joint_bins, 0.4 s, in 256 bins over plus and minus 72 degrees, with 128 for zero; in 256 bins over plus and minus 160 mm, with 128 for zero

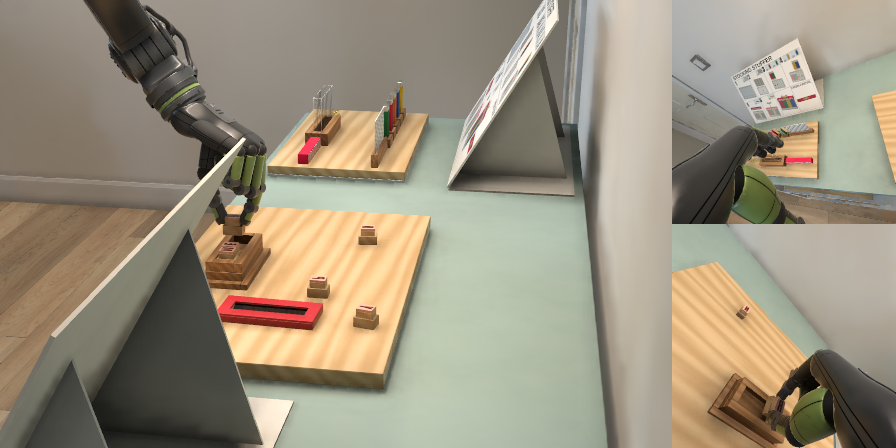R joints -16 128 -8 141 48 -62 109, 345 -402 91, -7 -19 -98, 85 -53 4, 6, tips 16 31 124, 16 59 126, 6 45 63, -10 43 55, -22 42 51. L joints 119 13 -82 101 83 -98 87, 425 -37 312, 0 0 -100, -100 0 0, 96, tips 15 12 123, 21 -106 124, 4 -106 125, -13 -107 122, -28 -104 102. Torso joints 349. Base. Camera 1 -1629 530, 34 88 -34, 93 -36 0

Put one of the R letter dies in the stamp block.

126 126 127 128 125 127 130 0 128 128 128 128 128 128 128 128 128 128 128 128 128 128 128 128 128 128 128 128 128 128 255 128 128 128 128 128 128 128 128 128 128 128 128 128 128 128 128 128 128 128
